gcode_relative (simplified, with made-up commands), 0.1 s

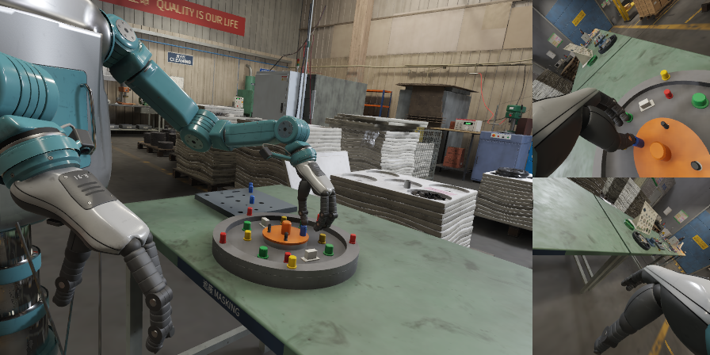R 473 -207 136, 0 0 -100, 100 0 0, 96, tips 15 -12 123, 21 106 124, 4 106 125. L 565 306 86, -2 0 -100, -91 42 2, 25, tips 15 -27 125, 23 -67 125, 7 -67 126. Base. Camera 694 -434 342, -31 93 -21, 94 34 9

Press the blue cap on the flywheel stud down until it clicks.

T2 G91 G1 X-2.2 Y1.8 Z6.9 A0.0 B-0.1 C0.3 S23.5
